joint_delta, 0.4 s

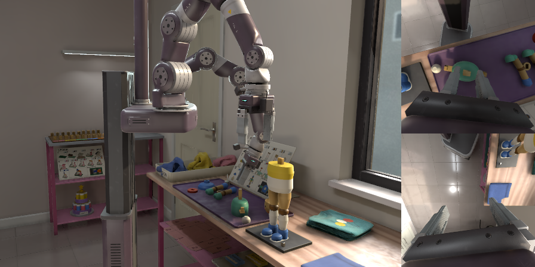R joints 40 10 24 114 0 32 14, 303 -396 440, 0 0 -100, 81 58 0, 94. L joints -5 60 45 59 3 40 2, 359 154 158, -40 1 -91, 2 100 0, 38. Torso joints 987. Base. Camera 92 -1397 606, 5 99 -15, 100 -5 1

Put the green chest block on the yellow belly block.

L497595473435502497501500
